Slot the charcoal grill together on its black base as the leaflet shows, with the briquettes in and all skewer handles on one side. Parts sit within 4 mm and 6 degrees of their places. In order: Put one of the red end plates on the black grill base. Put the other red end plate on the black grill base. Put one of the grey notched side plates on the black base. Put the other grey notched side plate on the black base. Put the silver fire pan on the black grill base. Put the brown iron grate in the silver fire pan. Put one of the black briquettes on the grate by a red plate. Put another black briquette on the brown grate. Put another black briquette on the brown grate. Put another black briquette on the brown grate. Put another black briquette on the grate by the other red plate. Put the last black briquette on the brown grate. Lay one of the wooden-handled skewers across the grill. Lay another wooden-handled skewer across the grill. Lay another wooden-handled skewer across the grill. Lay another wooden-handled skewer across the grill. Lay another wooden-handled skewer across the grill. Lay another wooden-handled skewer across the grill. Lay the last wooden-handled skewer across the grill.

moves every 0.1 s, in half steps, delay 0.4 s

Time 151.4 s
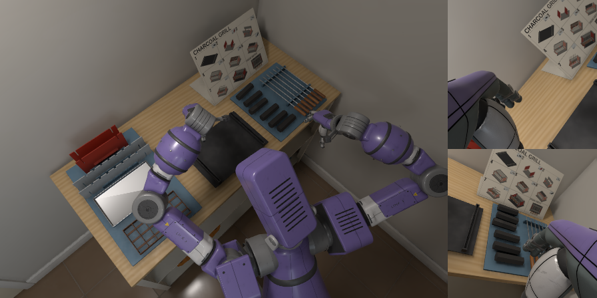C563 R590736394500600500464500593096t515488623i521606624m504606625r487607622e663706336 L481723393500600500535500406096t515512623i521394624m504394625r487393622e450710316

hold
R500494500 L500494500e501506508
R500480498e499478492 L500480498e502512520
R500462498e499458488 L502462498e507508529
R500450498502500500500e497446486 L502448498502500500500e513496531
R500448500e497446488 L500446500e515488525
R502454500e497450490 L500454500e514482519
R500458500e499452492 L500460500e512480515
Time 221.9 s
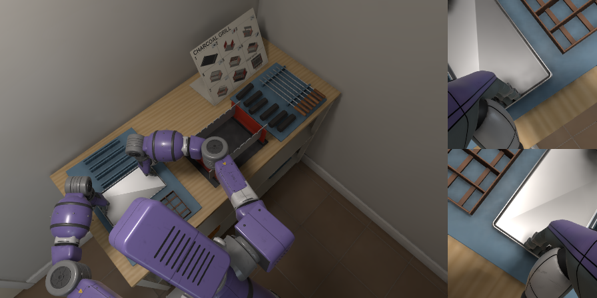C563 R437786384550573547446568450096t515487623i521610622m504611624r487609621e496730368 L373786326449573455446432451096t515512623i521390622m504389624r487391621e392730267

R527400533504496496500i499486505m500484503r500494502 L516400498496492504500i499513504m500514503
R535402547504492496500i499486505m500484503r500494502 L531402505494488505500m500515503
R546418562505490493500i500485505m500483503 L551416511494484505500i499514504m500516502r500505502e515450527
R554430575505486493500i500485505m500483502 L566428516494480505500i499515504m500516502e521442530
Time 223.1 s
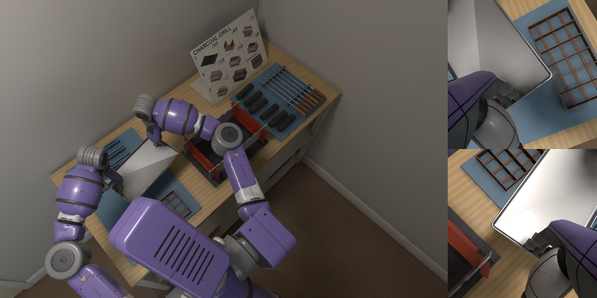C563 R452750407538574556459568439096t516488623i521607624m504609625r488606622e508711372 L404750337460573445458432440096t515512623i521392623m504391625r487394622e403706280

R526494536i500484505 L516494496m500520502
hold
Ri500483505m501480502
Lm500521502
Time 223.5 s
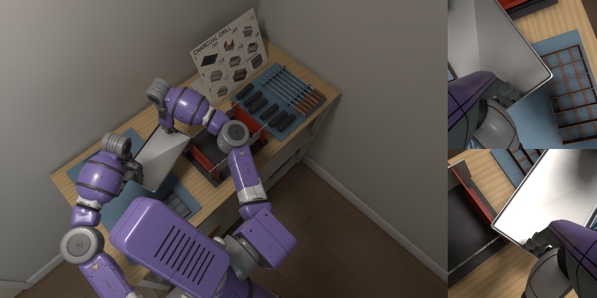C563 R460746419530574560467568434096t516488623i521607624m504608625r487606622e511710373 L422746343468573440466432435096t515512623i521392623m504391625r488394622e411703288

Ri499483505r501498501 Lr500502501
Rm500480502 Li499517505m500522503
Ri499483504m500480502
Rm500479502 Li499516504m500523502
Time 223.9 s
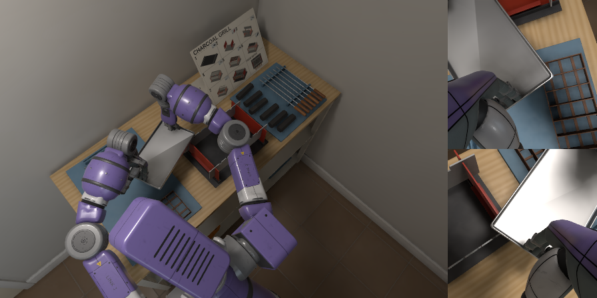C563 R461746421530574561468568434096t516488623i521607624m504608625r487606622e511709373 L424745344469573440467432435096t515512623i521392623m504391625r488394622e412703288

hold
Lm501524502r501502501
Ri499482505r500499500 Li500516504
hold
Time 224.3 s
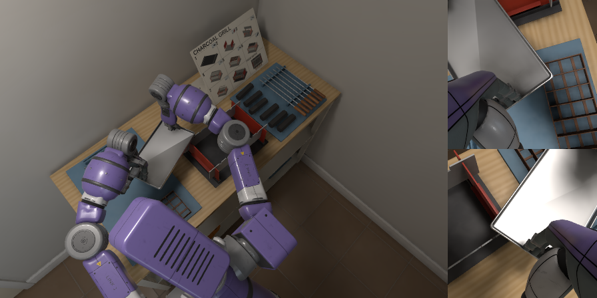C563 R461746421530574561468568434096t516488623i521607624m504608625r488606622e511709373 L424745344469573440467432434096t515512623i521392623m504391625r487394622e412703288

Rm500478502 Lm500524502
Lr500502500
Lm500525502
hold
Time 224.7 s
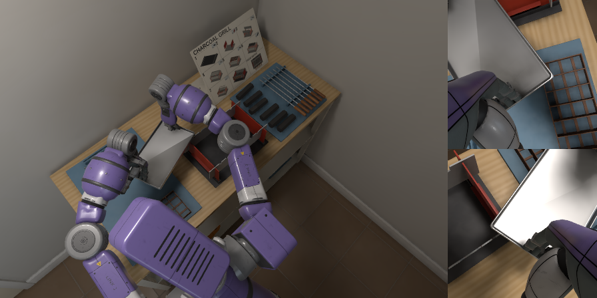C563 R461746421530574561468568434096t516488623i521607624m504608625r488606622e511709373 L424745344469573440467432434096t515512623i521393623m504392625r488394622e412703288

Ri500482505r499499500 Lm500525501r500501500
Rm501478502
hold
Rm501478502 Lm501525501
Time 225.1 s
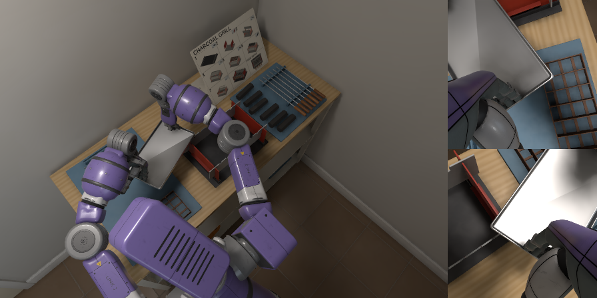C563 R461746420530574561468568433096t516488623i521606624m504607625r488606622e511709373 L424745344469574440467432434096t515512623i521393623m504392625r488394622e412703288

Rr500501500
Lm501525501
hold
Lm500526502r500500501
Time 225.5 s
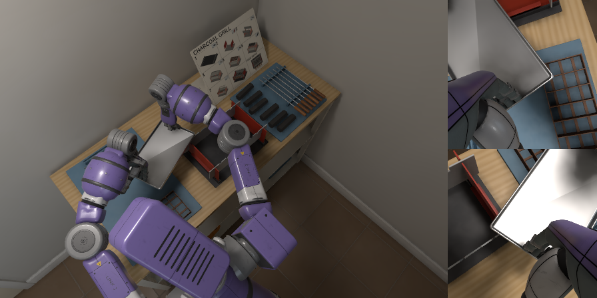C563 R461746420529574561468567433096t516488623i521605624m504606625r487606622e511709373 L424745345469574440467432434096t515512623i521393623m504393625r488394622e412703288

Rm500479502
hold
Lr499501500
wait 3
Ri500484504 B500498495
Lm501527502 B501493482
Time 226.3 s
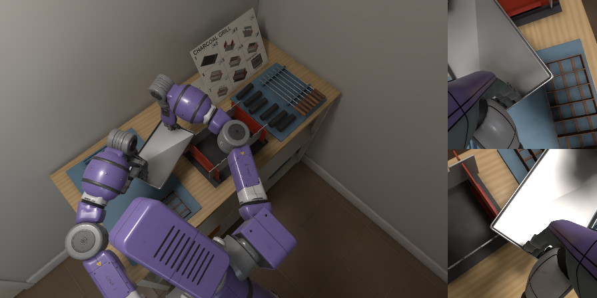C563 R461746420529574561468567433096t516488623i521605624m504606625r487607622e511709373 L424745345469574440467432434096t515512623i521393623m504393625r487393622e412703288

B502486465
B503480449
L493504487490498505500r501500500 B504475437
Rm501480501 B504472431
B503472430
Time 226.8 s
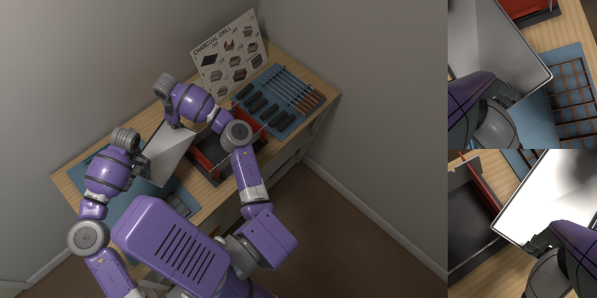C563 R470745424532574559465568435096t516488623i521605624m504606625r487607622e518709375 L429745350466574442464433436096t515512623i521393624m504393625r487393622e415703295

Ri500485503 Lr500501499 B503475436
Lm501528501 B503479445
B502484458
Ri500487503 B501491476
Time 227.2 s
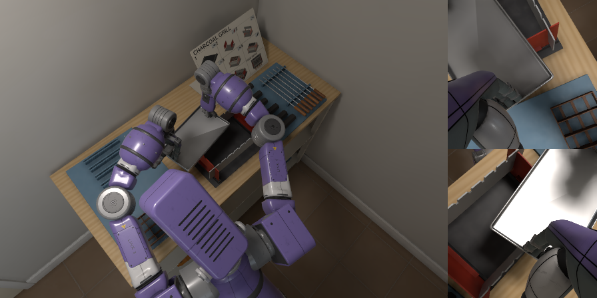C563 R511746437543574552453567443096t516488623i521605624m504606625r487607622e549709379 L457746372456574449452433444096t515512623i521393624m504393625r488393622e432703320

Rm500481501 Lr500500501
Ri499488502
Ri499489502
Ri500490502
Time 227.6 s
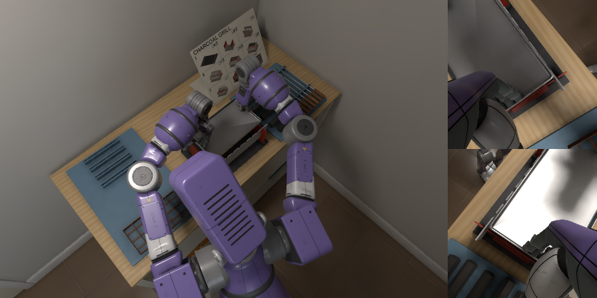C563 R539746441549574546446567449096t516487623i521604625m504606625r487607622e569709378 L478746383449574455445432451096t515512623i521393624m504393625r488394621e446703335

hold
Ri500491502m501481502
Ri500492502 Lm500528502
Ri500492502m500481502 Li499515504
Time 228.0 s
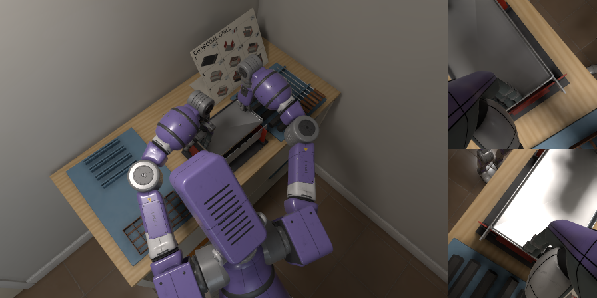C563 R538746440549574546446567449096t516487623i521605624m504606625r487607622e569709378 L477745383450574455445433450096t515512623i521393624m504393625r488393622e445703334

Ri500492502 L483502488
Ri500493502 Lm500528501
R500500500500500500500 L500500500500500500500
Ri500493502
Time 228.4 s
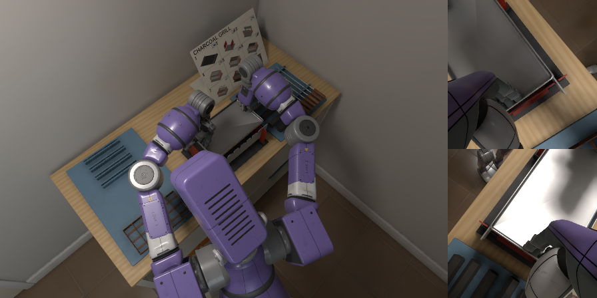C563 R539746440549574546446567449096t516488623i521606624m504607625r487607622e569709378 L477745383450574455445433450096t515512623i521393624m504393625r488393622e446703335

Ri500495501m501482501
R515500509507502493500i500500499m501486500 L487500489495498507500m501517500r500498499
R523498514509504491500i501501499m501487500 L480500484491498509500m501516500r500497499
R526498516509504491500i501501499m500487501 L478502482491498509500m501514500
Ri500499500 Lm501515501
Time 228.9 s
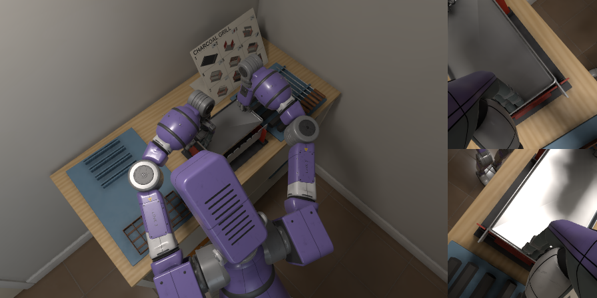C563 R537746440548575545446566448096t515488623i521601626m504602626r487607622e568710378 L478746384451576457444435450095t515512623i521402626m504403627r488395622e446703335

Lm501517501r500500501
L485500487493498507500m501518501r500501500
Ri500496501m500479502r501498501 Lm501518501r500501500
Lm501518501
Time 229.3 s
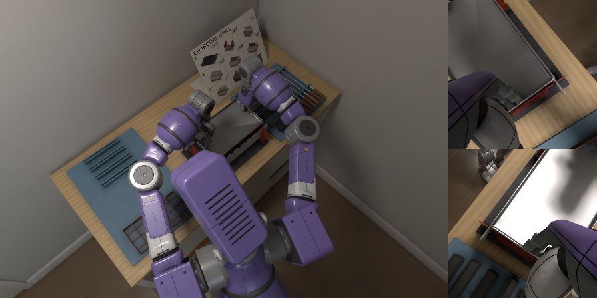C563 R538746440549573547447568449096t515487623i521609623m504609624r487608621e569710378 L477746382450574455445433451096t515512623i521396625m504396626r488392621e445703334

Rm500478502r501497501 L485502489495498507500m501518502
hold
Rm500477502r501496501
L487502489
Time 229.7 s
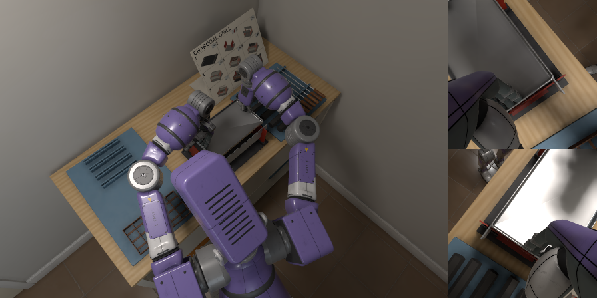C563 R539746440549574547447568449096t515488623i521609623m504609624r487608621e569710378 L477745382450574455445433450096t515512623i521394624m504394625r488393621e445703334

Rm500476502
Ri500495501
Rm500475502r500496501
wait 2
Rm500474502 Lm500518501
Rr500496501
hold
Rm500474502 Lm501518502
hold
R517502510m501474502 L485504489
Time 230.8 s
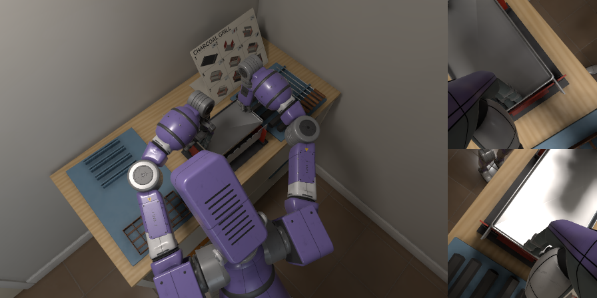C563 R539746440549574547447568449096t516488623i521608623m504608625r487607622e569710378 L477745382450574455445433450096t515512623i521394624m504393625r488393621e445703334

R517518510508506495500m501473502 L483522492
R515536511i500497500r501497500 L481540492497500506500
R515544513508506495500 L479550492
R513542513510504495500i500498500 L479550492497500508500
R515538511m500474502r500498501 L481542490i500515504
R517532510i500499500r500499501 L485534489m501519503
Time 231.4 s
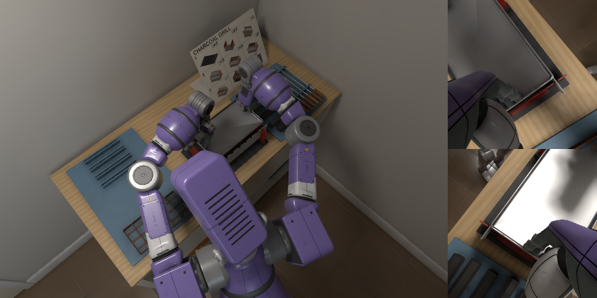C563 R539748440549573547446568450096t516488623i521607624m504607625r487606622e570712378 L477748382450574455445433450096t515512623i521393624m504393625r488393621e444706335

R519532510i500499500m500473502 L485536489e496508500
R517538512i500499500 L485542489e494512499
R517550512 L485550489m500520502
R517558512 L485560489m500521502
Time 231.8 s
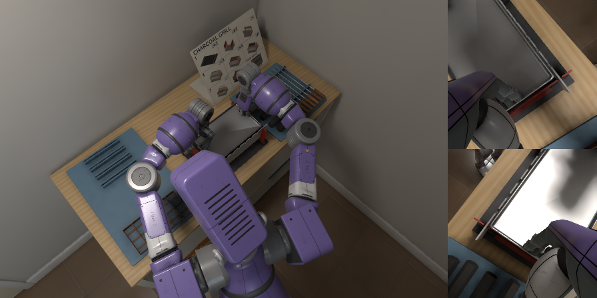C563 R538756440549573548446569451096t516488623i521607624m505607625r488606621e572716378 L476757383449575457445433449096t515512623i521393624m504393625r488393621e442710335

R519556510i500500499m499473502 L485560489
R519548510r500499501 L485552489
R519538510e504510502 L485542489
R517528512m500472501 L485532489m501521502
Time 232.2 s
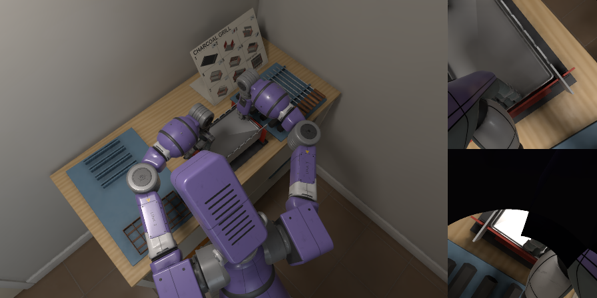C563 R538765440549573548446568451096t516488623i521607624m504607625r488606622e573720378 L476765383449574457445433449096t515512623i521393624m504392625r488393621e442714335

R517514512i500500499r500499500 L485518489
hold
Ri500501499 Lm500521502
Rm500472501
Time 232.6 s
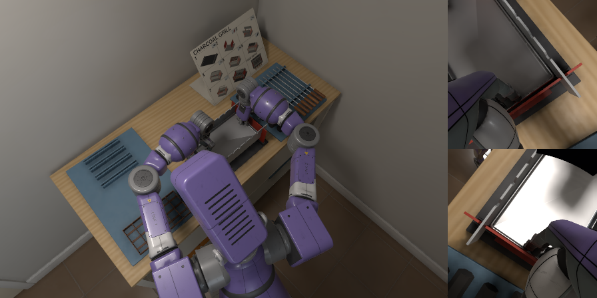C563 R538774440549573548446569451096t516488623i521607623m504608625r488607622e574723378 L476775383449574457445433450096t515512623i521393624m504393625r488393621e441719335

hold
Rm501471501
hold
R511500507 L491504495
R504498498 L500502502
R495496492i501502499 L507502509
R491494489r500501500 L511498511m501516501
R493484493i500503499m500480500 L507486509m501511500
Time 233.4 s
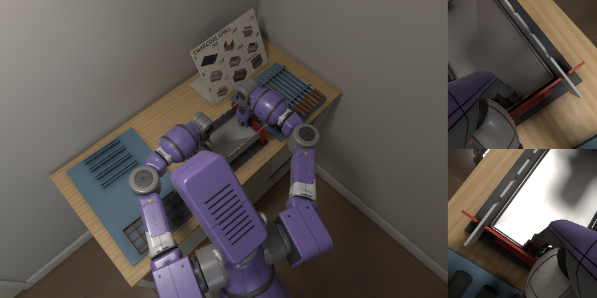C563 R538775440549573548446568451096t516488623i521607623m504607625r488607622e574724378 L476776383449575457445433449096t515512623i521394624m504394625r488393621e442719335

R500470498m500487499 L502472504i500504500m500506499
R500452500i500501500m499500500 L500454500i500495499m500496500e506470499
R500438502m499504500 L500438500i500488497m499486499e504460496
R500426502m500507500 L500426500i500488497m500485499
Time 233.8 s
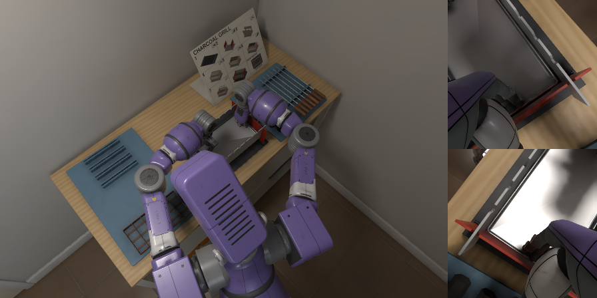C563 R536775438551571548447570452095t516487623i522605625m504591627r488607622e574723378 L478776386448573455447431451091t515512623i521405627m504406627r488394621e447719337

R500426500m500510500 L502426500m500489499
R500436500m500513499 L502438500m500495499
R500456500m500512499 L500456500
R500476500m500509499 L498476500i500499500
